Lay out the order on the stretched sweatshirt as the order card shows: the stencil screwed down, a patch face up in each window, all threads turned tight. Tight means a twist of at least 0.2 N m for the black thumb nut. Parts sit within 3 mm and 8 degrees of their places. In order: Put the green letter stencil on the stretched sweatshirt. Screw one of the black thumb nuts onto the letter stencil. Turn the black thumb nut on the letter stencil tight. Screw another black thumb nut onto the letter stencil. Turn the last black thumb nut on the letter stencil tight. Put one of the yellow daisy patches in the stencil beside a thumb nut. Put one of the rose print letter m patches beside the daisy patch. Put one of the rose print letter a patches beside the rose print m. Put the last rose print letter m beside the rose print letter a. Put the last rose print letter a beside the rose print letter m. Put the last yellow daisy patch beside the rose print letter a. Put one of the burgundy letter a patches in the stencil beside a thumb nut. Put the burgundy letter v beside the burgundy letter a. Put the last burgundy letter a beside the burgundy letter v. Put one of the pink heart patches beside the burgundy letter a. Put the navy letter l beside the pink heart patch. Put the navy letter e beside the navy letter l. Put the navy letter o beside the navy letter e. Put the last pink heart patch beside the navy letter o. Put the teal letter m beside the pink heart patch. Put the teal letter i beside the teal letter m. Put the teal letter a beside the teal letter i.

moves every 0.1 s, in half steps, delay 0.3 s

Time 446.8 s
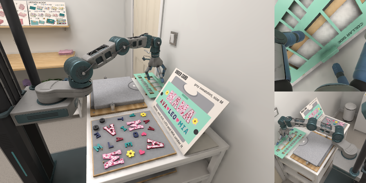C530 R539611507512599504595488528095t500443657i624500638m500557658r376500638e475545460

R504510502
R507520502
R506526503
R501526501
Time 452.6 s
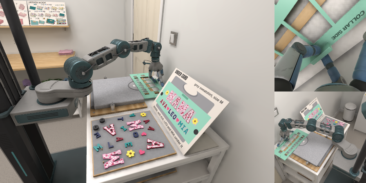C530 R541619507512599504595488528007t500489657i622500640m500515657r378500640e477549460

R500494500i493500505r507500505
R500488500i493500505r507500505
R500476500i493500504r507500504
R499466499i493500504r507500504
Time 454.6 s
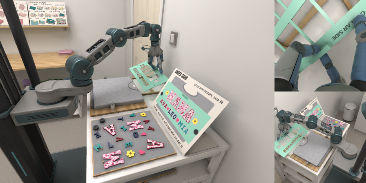C530 R537591506512599504595487528006t500487657i597500656m500511655r402500656e471534463

hold
R494500497499500501500
R488502489498500504500
R477506480497500506500
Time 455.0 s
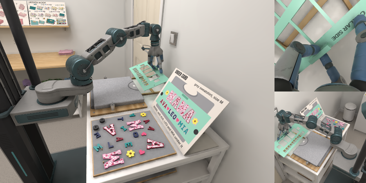C530 R537591506512599503595488528006t500487657i597500656m500511655r402500656e471534463

R464510466495500510500e488470457
R446512458495498512500e483462442
R425514447495498515500
R407518436495498518500t500522486m500478487
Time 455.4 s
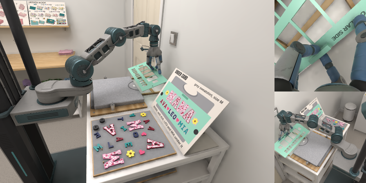C530 R535592504510599502595490528006t500487657i597500656m500511655r402500656e471533461

R389518428495498521500
R375518424495498524500e459460413
R368516422495500524500e456466416
R371514423495500524500e457468426
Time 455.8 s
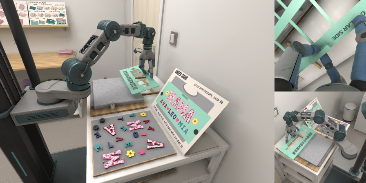C530 R520596494501600498596499529006t500487657i597500656m500511655r402500656e465523447

R383510433496500522500e462476434
R404506447498502518500
R433504461498502515500t500523485
R464502481
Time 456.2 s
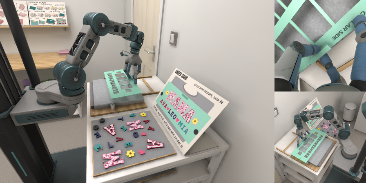C530 R493600478488599495595513530006t500487657i597500656m500511655r402500656e454515430

hold
hold
hold
R499504499500500500500
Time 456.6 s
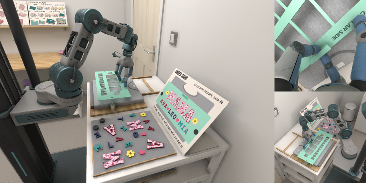C530 R477601470479598494593522529006t500487657i597500656m500511655r402500656e449512422

R500512497500500497500m500479488
R500518497500500497500
R500522500
R500520500
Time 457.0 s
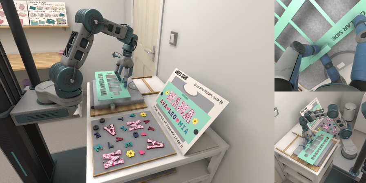C530 R477602470479598494593522529006t500487657i597500656m500511655r402500656e449512423

R499516499t500524484
R499512499
R500510500
R500512500
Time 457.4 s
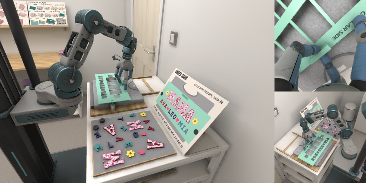C530 R477606470480598494593521529006t500487657i597500656m500512656r402500656e449512423

R500514500
R500516500
R500516500500500500500
R500512500
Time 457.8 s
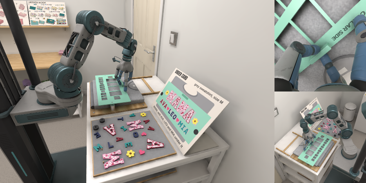C530 R477608469480598494593521529006t500487657i597500656m500512656r402500656e449513424

hold
R500502500
hold
Rm500480489
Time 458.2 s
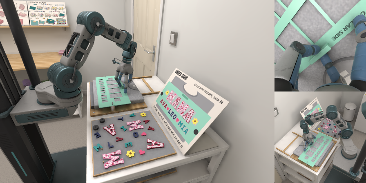C530 R477612469481598494594520529006t500487657i597500656m500512656r402500656e450514424

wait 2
R500504500500500500500t500513493m500490495
Rt500499500m500499500
Rt500498500m500502500
Rt500496500m500504500
Rt500491499i508500496m500510500r493500496
Rt500490500i517500490m500512501r485500491
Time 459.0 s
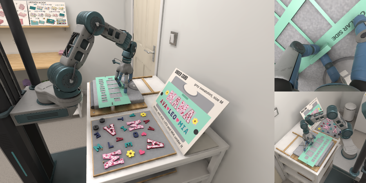C530 R478612470481598494594520529008t500485658i597500656m500512656r402500656e450514424

Rt500494500i518500489m500512502r484500490
R500500500i517500489m500511502r484500489
R499494501503500489500i512500491m500511503r488500491
R497484500512500468500m500510503r491500492
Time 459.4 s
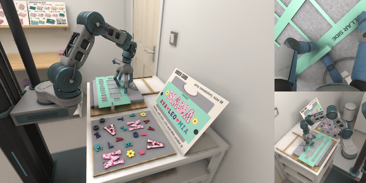C530 R477612469481598494594520529025t500476657i608500650m500520655r393500651e450514425

R493466495510500464500i504500496m500507503r494500495
R495444491505500479500m500497500
R498440489m500494499
R493444477m500494499
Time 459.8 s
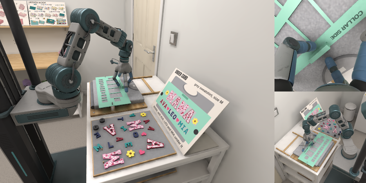C530 R478611470490600497595510529035t500475657i622500640m500529657r380500641e444511422

R485454465500500500500
R482468459
R486484467
R494494484
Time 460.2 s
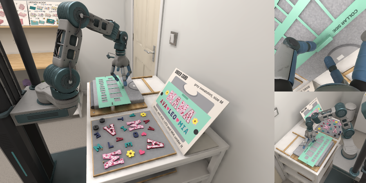C530 R476598466500600500596500529032t500475657i624500638m500526657r376500638e436506414

hold
R501500501
hold
hold
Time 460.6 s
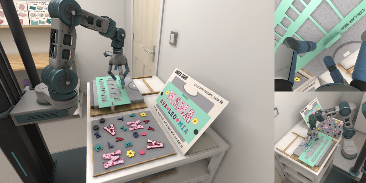C530 R473595460500600500596500529031t500475657i624500638m500525657r376500638e432504407

Rt500490503i496500503m500510503r504500503
Rt500468507i487500511m500532507r514500511
Rt500449504i477500516m500549504r523500516
Rt500448498i475500515m500557497r525500515
Rt500465494i481500510m500542494r519500510
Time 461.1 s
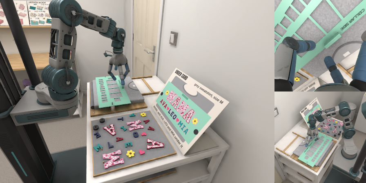C530 R474595460500600500596500529042t500469659i622500640m500530659r378500640e432504407

Rt500481494
Rt500492497m500509497
hold
R500500497500496500500t500505500i493500500m500495499r506500500
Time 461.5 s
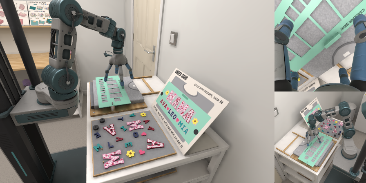C530 R474595460500600500596500529158t500412659i596500657m500588660r404500656e432504407

R498500489500482500500t500512500i487500500m500488499r512500500
R496498477500462500500t500512500r512500500
R491498454500434500500t500511500i489500500m500489500r511500500
R485500430500408500500t500511500i489500500m500488500r511500500
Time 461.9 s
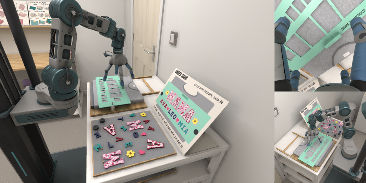C530 R474595460500600500595500532160t500410658i590500658m500590658r410500658e432504407

R481500407500396500500t500511500i489500500m500488500r511500500
R479500393500392500500t500511500i489500500m500489500r511500500
R478500386500392500500t500511500i489500500m500488500r511500500
R476500384497392500500t500511500i489500500m500488500r511500500
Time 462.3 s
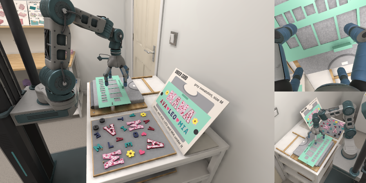C530 R471595449500600500565500576130t500426658i576500658m500575658r424500658e428502401

R476502384497392500500t500511500i489500500m500488500r511500500
R476510384497392500500t500511500i489500500m500488500r511500500
R478530383497392500500t500512500i489500500m500488500r511500500
R479550387497392500500t500512500i488500500m500488500r512500500
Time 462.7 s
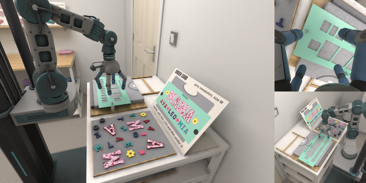C530 R467595428500600501501499600106t500438658i564500658m500563658r436500658e415500386

R481560401499392501500t500513500i488500500m500488500r512500500
R484562417500398500500t500513500i487500500m500488500r513500500
R487556441499420499500t500513500i487500500m500487500r513500500
R492546464499446499500t500511500i487500500m500487500r513500500
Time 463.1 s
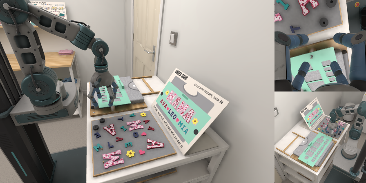C530 R461602401500600500423500563073t500455658i549500658m500547658r451500658e403500379

R498532486499472499500t500506500i488500500m500493500r512500500e514506498
R500522497t500503499i493500499m500494499r507500499e510508499
Rt500503499m500497499r503500499
Rt500505498i494500497m500492497r506500497
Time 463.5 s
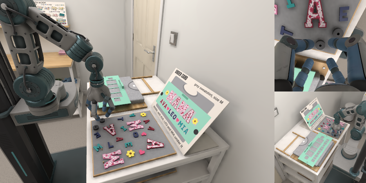C530 R459612390499600501402499519046t500469658i536500658m500534658r464500658e405500379

R503500500t500501499i497500499m500498499r503500499
Rt500503499i494500498m500495498r507500498
Rt500504499i492500498m500494498r508500498
R500500500
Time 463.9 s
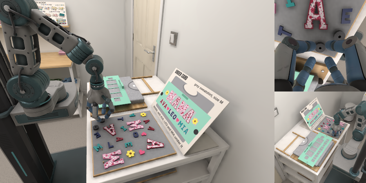C530 R459615390500600500401500515033t500475656i527500656m500526656r473500656e406501379

R500502500t500496501i505500502m500504502r495500502
R501512499t500494502m500506503
R501522499t500495502
R500526500i503500501
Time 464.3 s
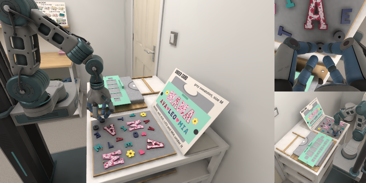C530 R459615390500600500401500515024t500478655i520500655m500521654r480500655e407501379

R501522501
R500516500
R500508500
R500504500
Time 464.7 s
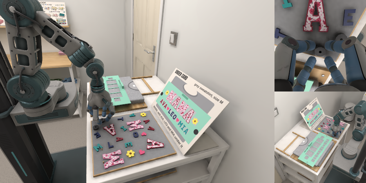C530 R459620389500600500401500515036t500472658i527500657m500527657r473500657e410502379

hold
R500500500
hold
hold
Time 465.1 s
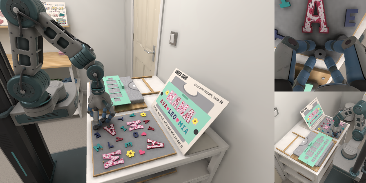C530 R459621389500600500401500515036t500472658i527500657m500527657r473500657e412502380

Rt500505500i496500500m500496500r504500500
hold
Rt500505500i496500500m500495500r504500500
Rt500505500i496500500m500495500r504500500
Rt500505500i496500500m500495500r504500500
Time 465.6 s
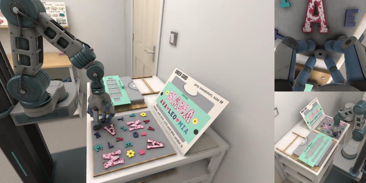C530 R459621389500600500401500515034t500473658i527500657m500527657r474500657e412502380

Rt500505500i496500500m500495500r504500500
Rt500500499i495500500m500501500r499500500
Rt500503499i499500500m500497499r502500500
Rt500507497i493500497m500491496r508500497
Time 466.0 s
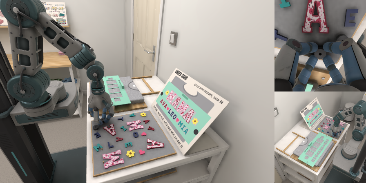C530 R459621389500600500401500515023t500480658i522500657m500521658r478500657e412502380

Rt500510496i489500494m500486493r514500494
R500494500
R500482500m500487494r512500494
R500462503500498500500
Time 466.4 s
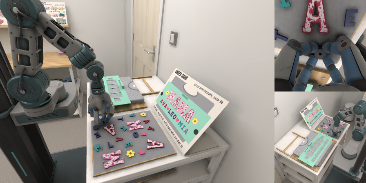C530 R459621389500600500401500515021t500481658i520500658m500521658r479500658e412502380

R500442506
R496432520500490500500t500509496i489500495m500486494r512500494
R492430542500478500500t500510495i487500494m500485493r514500493
R488442573499468501500t500511494i485500492m500483491r516500492
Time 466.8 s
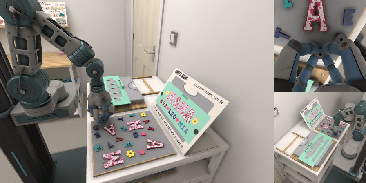C530 R459619389500600500401500515020t500481658i519500657m500520657r480500657e408502379

R483462604499462501500t500512494e500500508
R479482629500460503500m500482491
R473494640501460501500t500511495m500483492
R476500646501458501500
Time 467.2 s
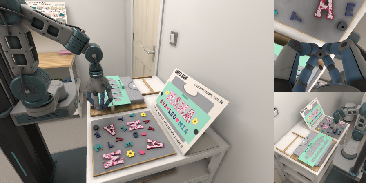C530 R458605396501600500400501504020t500482657i519500657m500520657r480500657e399501377

R474500647501458501500
R473500646501458501500
R474500647503460500500
R474500647503460500500
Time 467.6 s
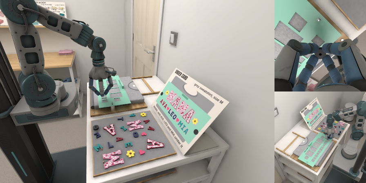C530 R453601427500600499404500471019t500482657i519500657m500520657r480500657e408501383

R474500645501458499500
R474500645501458499500
R476500646503460500500
R476500640501460501500
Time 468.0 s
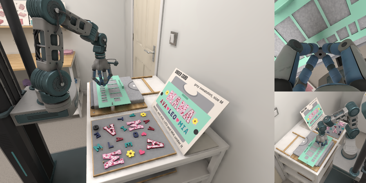C530 R448601454500600500415500447019t500482657i519500657m500520657r480500657e421502400

R478502633501458501500e519532607
R480502615501460499500e509532594
R484500587501466499500e505526571
R490500558503474500500
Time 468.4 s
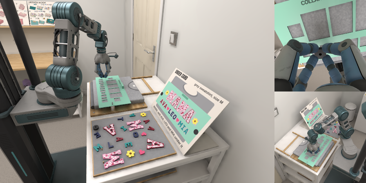C530 R443601488500600499438499422019t500482657i519500657m500520657r480500657e429507424

R497500530503486500500
hold
R501498501501498499500
hold
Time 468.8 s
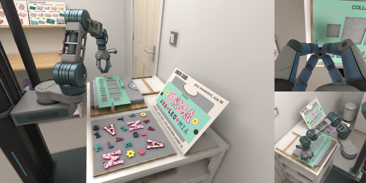C530 R439601508500600499459499409019t500482657i519500657m500520657r480500657e431513441

R500500500
Rm499482491r517501491
hold
hold
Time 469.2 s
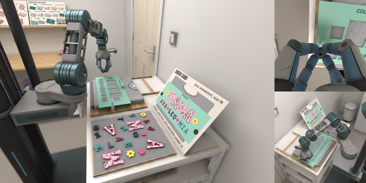C530 R439601509500600500462500408019t500482657i519500657m500520657r480500657e431513441

R501508499
R503518500
R503524500
R501524499
R500518500
R500512500
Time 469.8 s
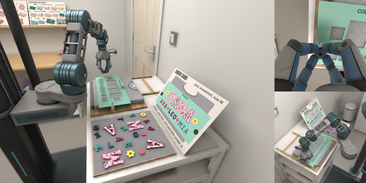C530 R439603509500600500462500408019t500482657i519500657m500520657r480500657e431513442

R500508500
R500506500
R500506500
R500506500
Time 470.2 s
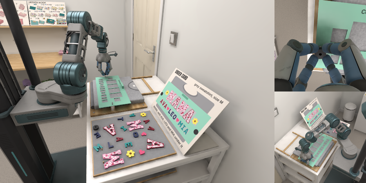C530 R440607509500600500462500408019t500482657i519500657m500520657r480500657e431514443

R500506500
R500504500
hold
hold
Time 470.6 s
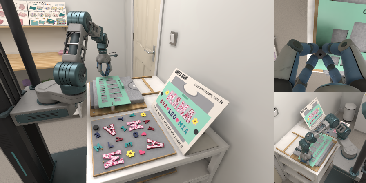C530 R440608509500600500462500408019t500482657i519500657m500520657r480500657e431515443

R499504499
R500508500500502500500
R500510500
R500508500500504500500
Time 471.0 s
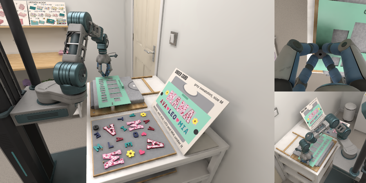C530 R440609509500600500462500408019t500482657i519500657m500520657r480500657e431515444

R500504500500510500500
R500504500500526500500
R500504500500562500500
R500504500500598500500
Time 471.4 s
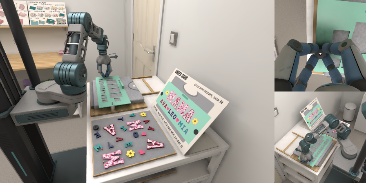C530 R440611509500600500460500408019t500482657i519500657m500520657r481500657e431515444

R500504500500618500500e497510497
R500504500500622500500
R500502500500622500500
R500504500500622500500
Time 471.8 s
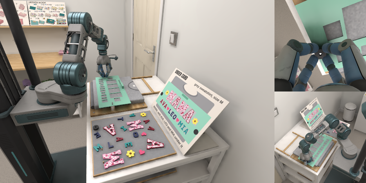C530 R440611509500600500419500441019t500482657i519500657m500520657r481500657e431515444

R500504500500622500500
R500502500500622500500
R500504500500620500500e497508497
R500504500500620500500
